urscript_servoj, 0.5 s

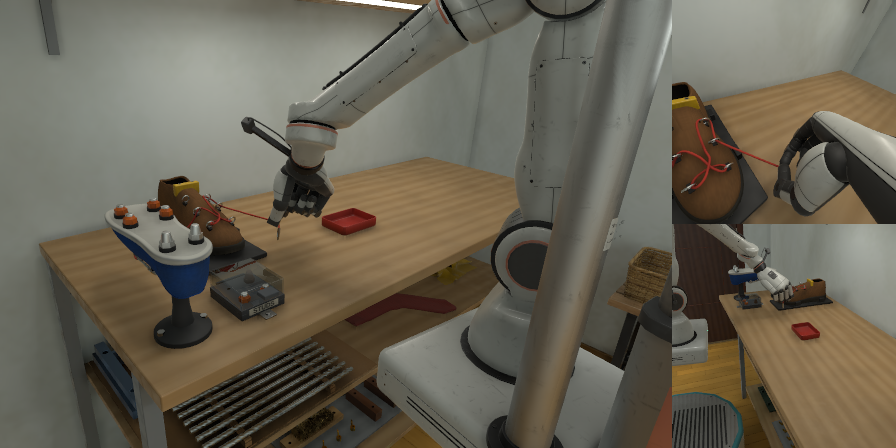R joints -27 -1 129 -65 43 115, 565 156 69, 25 27 -93, 64 -77 -5, 0, tips 24 59 155, 27 76 158, 9 62 94, -14 59 84, -31 57 76. Torso joints 390. Base. Camera -253 597 445, 75 -55 -37, -58 -82 4
servoj([-0.4769, -0.0123, 2.2495, -1.1336, 0.7483, 1.9986])
rq_move(255)
set_thumb([0.024, 0.059, 0.155])
set_index([0.027, 0.076, 0.158])
set_middle([0.009, 0.062, 0.094])
set_ring([-0.014, 0.059, 0.084])
set_little([-0.031, 0.057, 0.076])
set_torso([0.390])
set_base([0.000, 0.000, 0.0000])

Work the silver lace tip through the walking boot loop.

servoj([-0.4653, 0.0034, 2.2447, -1.1390, 0.7273, 2.0026])
set_thumb([0.025, 0.062, 0.153])
set_index([0.027, 0.072, 0.155])
set_middle([0.009, 0.063, 0.096])
set_ring([-0.014, 0.059, 0.085])
set_little([-0.030, 0.057, 0.077])
set_base([0.000, 0.000, 0.0001])
